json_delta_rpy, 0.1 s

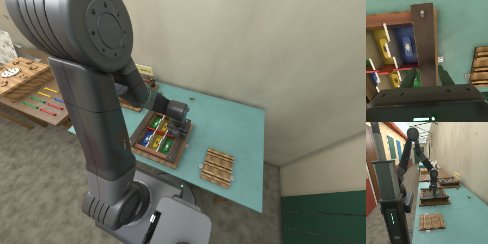R -7 -357 90, 0 1 -100, -100 -1 0, 56. Base. Head -68 56. Camera -145 -68 710, 21 -52 -83, -93 -37 0

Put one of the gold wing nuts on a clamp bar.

{"arm": {"position": {"x": 11.7, "y": -14.0, "z": 6.1}, "rotation": {"roll": 0.4, "pitch": 0.2, "yaw": -0.5}, "grip": 0.27}}
